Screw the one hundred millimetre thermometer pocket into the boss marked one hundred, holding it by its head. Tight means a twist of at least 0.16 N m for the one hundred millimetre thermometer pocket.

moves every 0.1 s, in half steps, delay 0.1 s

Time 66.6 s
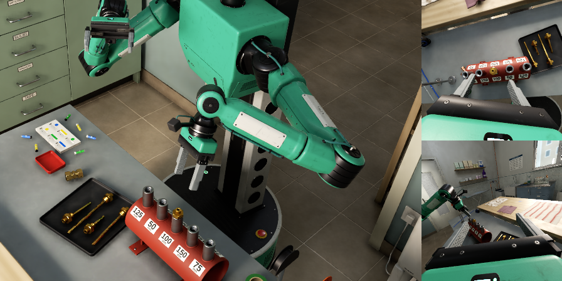C540 R446719605506507400400500494110e420795703 L504754513479591464456524587076e602737521

hold
hold
hold
hold
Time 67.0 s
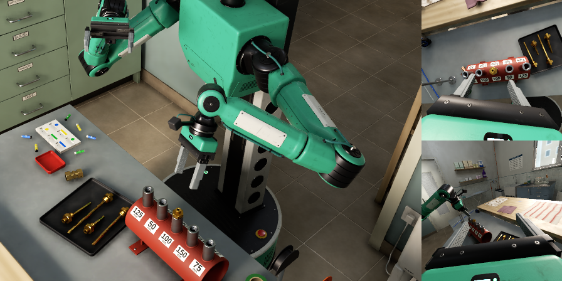C540 R446719605506507400400500494110e420795703 L504754513478591464456524587076e602737521

hold
hold
hold
hold
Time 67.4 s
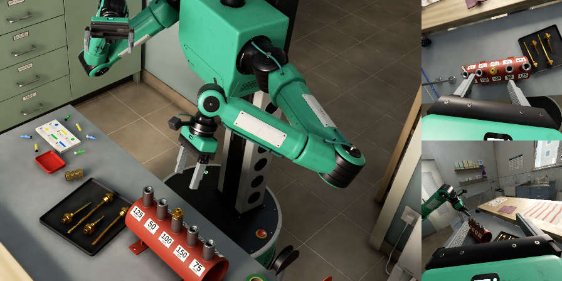C540 R446719605506507400400500494110e420795703 L504754513478591464456524587076e602737521

done
